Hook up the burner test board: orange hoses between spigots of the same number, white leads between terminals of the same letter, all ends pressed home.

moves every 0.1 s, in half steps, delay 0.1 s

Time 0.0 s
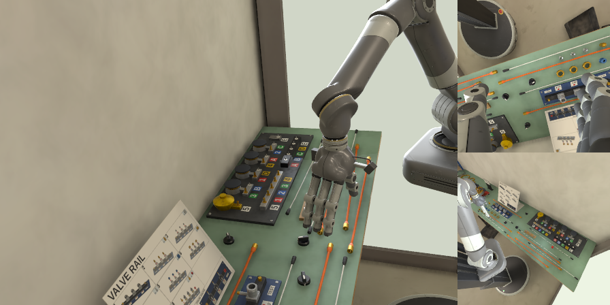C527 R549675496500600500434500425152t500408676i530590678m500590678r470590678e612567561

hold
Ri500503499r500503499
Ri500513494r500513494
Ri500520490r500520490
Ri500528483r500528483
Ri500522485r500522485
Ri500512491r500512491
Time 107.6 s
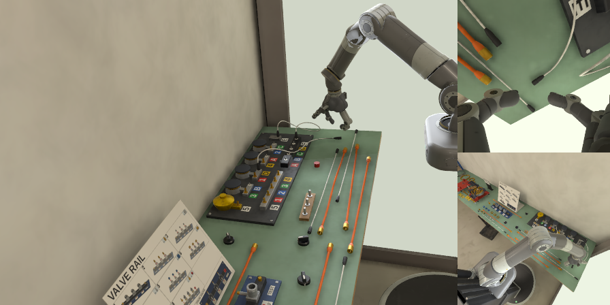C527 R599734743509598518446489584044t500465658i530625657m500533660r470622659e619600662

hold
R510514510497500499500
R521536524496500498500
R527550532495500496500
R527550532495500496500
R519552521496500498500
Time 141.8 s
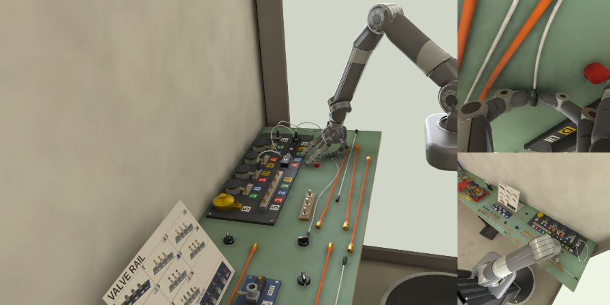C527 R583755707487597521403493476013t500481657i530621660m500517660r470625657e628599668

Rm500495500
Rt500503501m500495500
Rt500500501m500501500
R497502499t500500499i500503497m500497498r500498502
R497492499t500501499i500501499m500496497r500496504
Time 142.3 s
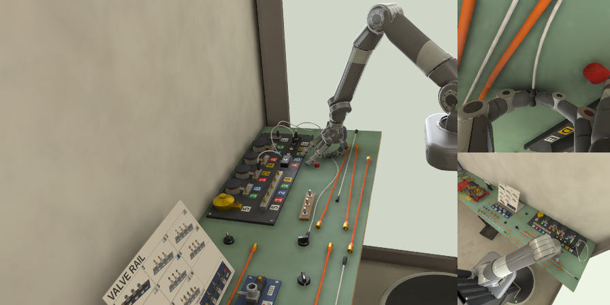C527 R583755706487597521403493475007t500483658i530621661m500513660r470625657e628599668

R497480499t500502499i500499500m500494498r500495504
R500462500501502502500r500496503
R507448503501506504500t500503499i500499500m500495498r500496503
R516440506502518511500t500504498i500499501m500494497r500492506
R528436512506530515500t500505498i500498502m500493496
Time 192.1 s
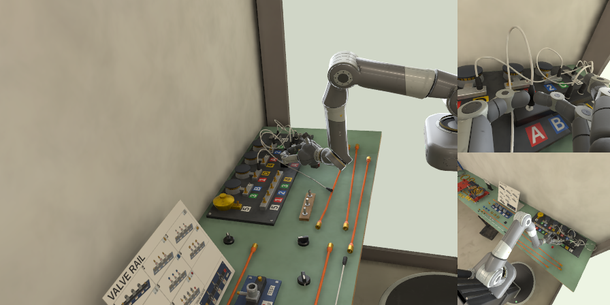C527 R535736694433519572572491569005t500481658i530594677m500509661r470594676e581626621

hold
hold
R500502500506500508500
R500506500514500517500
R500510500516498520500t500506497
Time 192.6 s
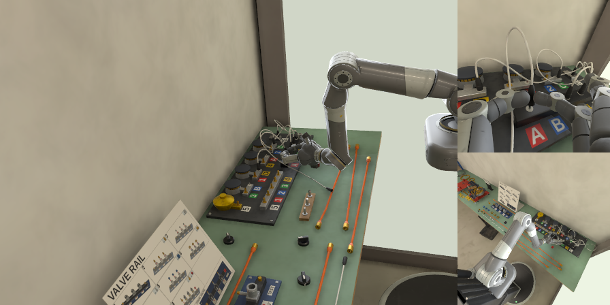C527 R535736694433514573572492569005t500481658i530595677m500509661r470594677e580632622

R500510500515498519500m500491495
R498508504t500507496m500489494
R495508506t500508495m500488493
R496508508501500502500t500506497i500499500m500492496
R496508508t500505497m500493496
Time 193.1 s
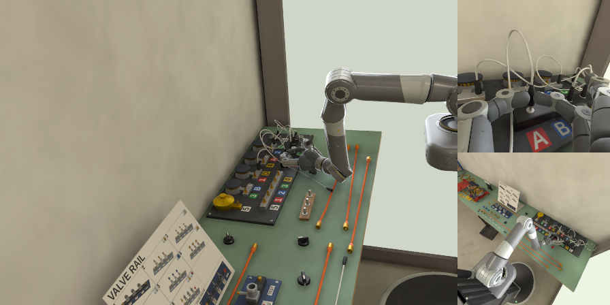C527 R534738695431501573572493569005t500481658i530595677m500509661r470594677e579642623

R496506505
R497504502i500501499
R498504501
R501504502
R501504502
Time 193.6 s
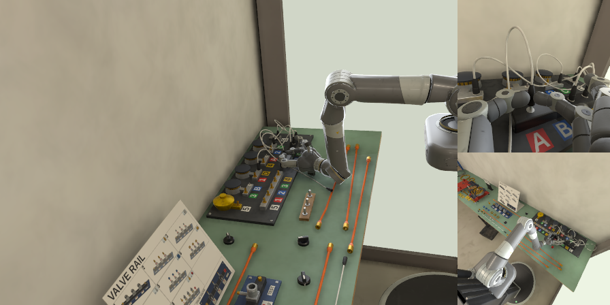C527 R533740696431501573572493569005t500481658i530594676m500509661r470594677e579643623

R500506500
R500504500t500506497
hold
Rt500505497
hold
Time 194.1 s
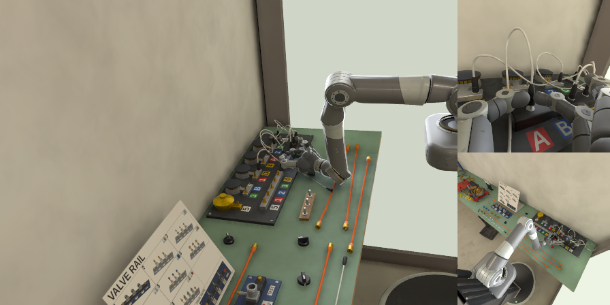C527 R533740696431501573572493569005t500482658i530594676m500510661r470594677e579644623

hold
hold
hold
hold
R502500499
R503500498
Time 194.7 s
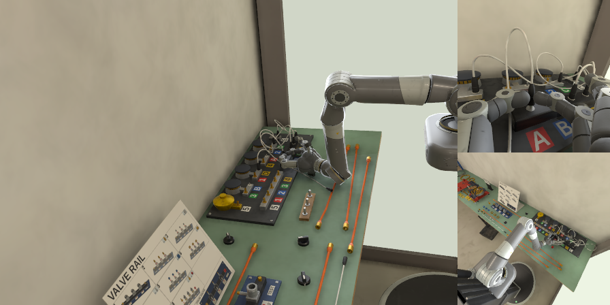C527 R533740696431501573572493569005t500482658i530594676m500510661r470594677e579644623

R502500496499500498500
R502502496
R502504496
R502506499
R500504500499500498500t500506496m500491494
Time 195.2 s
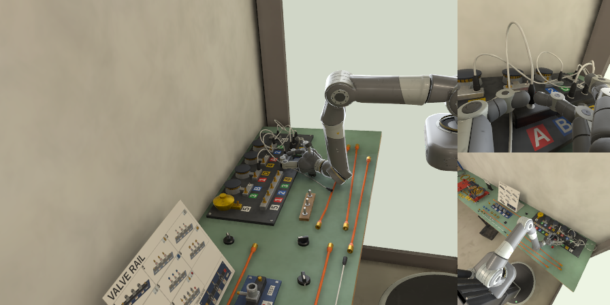C527 R534741696431502573572493569005t500482658i530594676m500510661r470594677e578644623

R498504501t500505497m500493496
R498504501
R500504500m500492495
Rt500506496m500490494
R500502500t500507496m500489493
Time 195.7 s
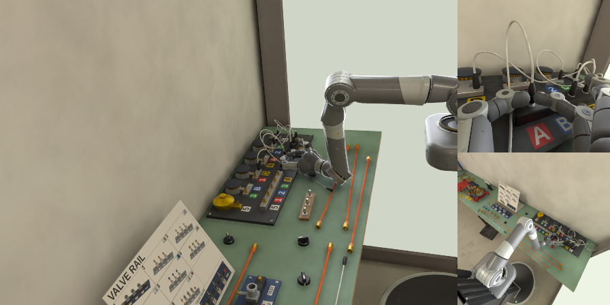C527 R533742696431502573572493569005t500482658i530594676m500510661r470594677e578644623

Rt500508496m500487493
Rt500507496m500489493
Rt500508496m500487493
Rt500509495m500486491
Rt500508496m500487492
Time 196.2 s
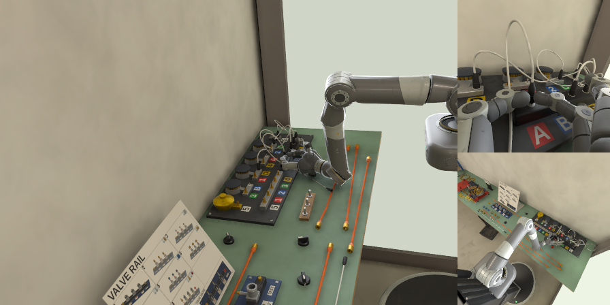C527 R533742696431502573572493569005t500482658i530594676m500510661r470594677e578644623

Rt500505497i500499501m500491495r500499500
Rm500492495
hold
Rt500504498r500501500
Ri500501500
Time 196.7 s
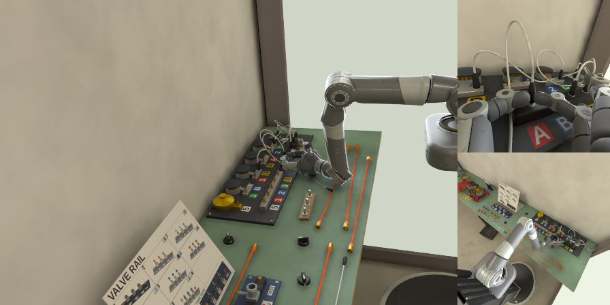C527 R533742696431502573572493569005t500482658i530594677m500510661r470594677e578644623

Rm500493496
Rt500501499i500500499m500498499r500499500
Rt500499500i500499500m500501500
R501498502t500498500m500502500
Rt500496500m500504500
Rt500491500i500511495m500512500r500512494
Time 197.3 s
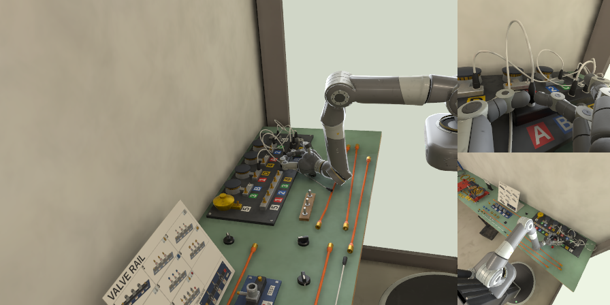C527 R534742696431503573572493569007t500481658i530594677m500511661r470593677e578644623

R500500500t500494500i500517491m500510499r500520489
Rt500498500i500520488
Ri500516489r500516490
Ri500514489r500512491
Ri500510492r500510492
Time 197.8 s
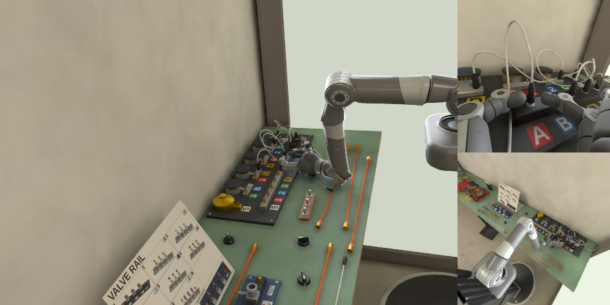C527 R534742696431502573572493569022t500476658i530616664m500521660r470616664e578644623

Ri500507495r500507494
R500500500497500499500
R498498501489500491500i500501499
R497494502480500482500
R497492502474500476500
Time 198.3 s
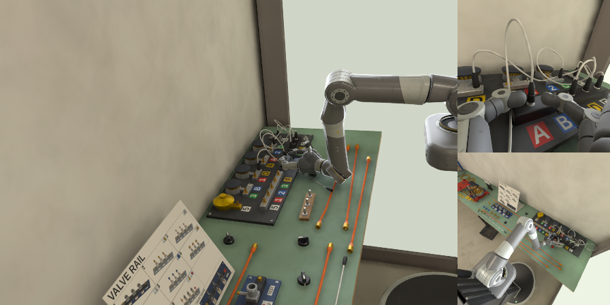C527 R533742696432510572572494569022t500476658i530624658m500522660r470624657e580637623

R497494502471500476500
R497494502471500476500
R497494502473500475500
R497492502473500475500e530426501
R497492502471500476500e531432503
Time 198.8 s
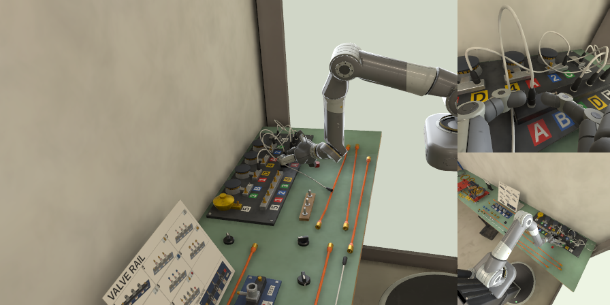C527 R532741697438542566571495570022t500476658i530624657m500522660r470624657e586615625

R498494504471500476500
R498494504473500475500
R497494502471500476500
R497494502471500476500
R499496503482500484500
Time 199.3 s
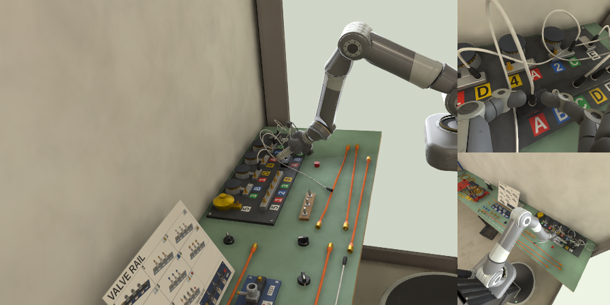C527 R532740697450570551570498571022t500476658i530624657m500522660r470624657e595602629

hold
hold
hold
R498500501497500495500t500503500m500496500
R496500501493500493500t500505500m500495500
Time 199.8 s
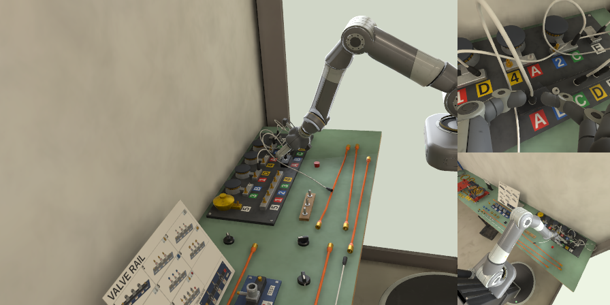C527 R532740697454575547570498571022t500476658i530624657m500521660r470624657e596601629

R497498499494500495500m500495500
Rt500504500m500495500
Rt500503500m500495500
Rt500503500m500495500
Rt500504500m500495500
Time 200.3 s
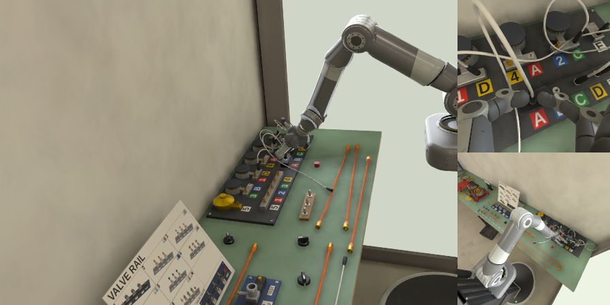C527 R531739697457578545570498571009t500481658i530624657m500514660r470624657e596600630

Rt500503498i500499501m500493496r500499501
Rt500513491i500495504m500478485r500494505
Rt500521484i500493506m500466472r500493506
Rt500523482i500492506m500464468r500492506
Rt500525482i500492506m500462467r500492506
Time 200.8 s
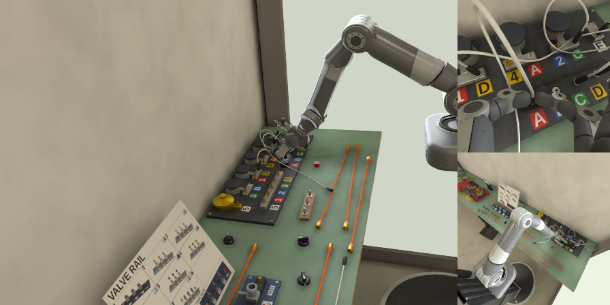C527 R531740697457578545570498571005t500484657i530619661m500512660r470619662e596600630

R499498498i500492506r500492506
R500488500i500492505m500461467r500492505
R497474499i500492505r500492505
R492460491i500492505m500461466r500492505
R484458480501498502500i500492505r500492505
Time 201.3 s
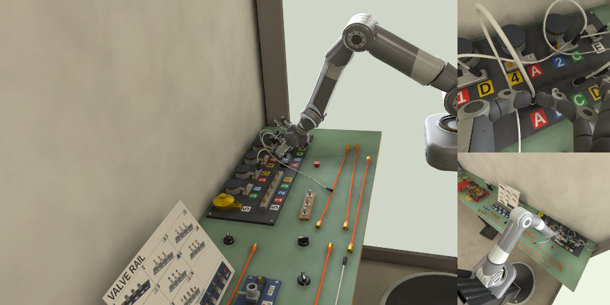C527 R531736697457578545570498571004t500484658i530607669m500512661r470607670e598597628

R464468462i500492504r500492505
R448480446503500501500i500491504r500493503
R438492431504500502500
R434498421505498504500
R436500420505498504500i500498501m500461465r500498501
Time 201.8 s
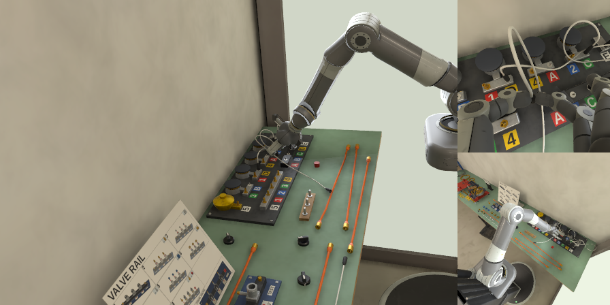C527 R518729683455577545569498572004t500484658i530596675m500512661r470597675e593598609

R438502419504498502500
R439502418505498504500
R438502419
R440504427502498503500
R444508436504498502500
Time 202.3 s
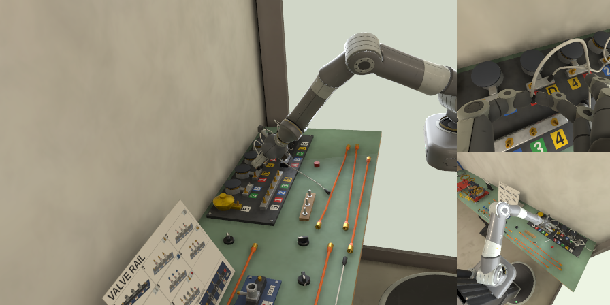C527 R501730660452574547568498574004t500484658i530595676m500512661r470595676e588609583

R453518467504500502500
R458526492
R475530505
R493526507
R499514503
